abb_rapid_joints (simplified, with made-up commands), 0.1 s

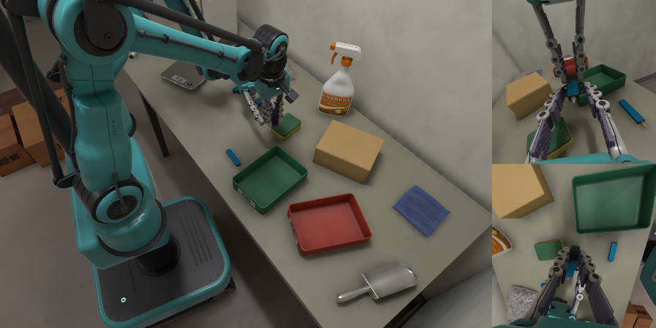R joints -18 16 127 -2 85 108, 496 -40 898, 9 -1 -100, -100 0 -9, 17. L joints 8 48 161 75 98 87, 498 -3 872, 0 -97 -25, -100 1 -1, 40. Torso joints 63. Camera 160 -622 1583, 23 54 -81, 92 -40 -1
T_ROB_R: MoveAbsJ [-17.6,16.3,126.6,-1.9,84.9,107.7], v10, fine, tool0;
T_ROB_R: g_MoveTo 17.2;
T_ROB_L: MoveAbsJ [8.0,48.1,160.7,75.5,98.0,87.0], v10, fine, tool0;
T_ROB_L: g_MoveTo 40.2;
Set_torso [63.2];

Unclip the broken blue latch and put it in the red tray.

T_ROB_R: MoveAbsJ [-16.9,16.5,122.5,-0.6,87.7,106.9], v200, fine, tool0;
T_ROB_R: g_MoveTo 0.0;
T_ROB_L: MoveAbsJ [7.9,48.2,160.5,74.7,98.0,87.8], v40, fine, tool0;
T_ROB_L: g_MoveTo 30.4;
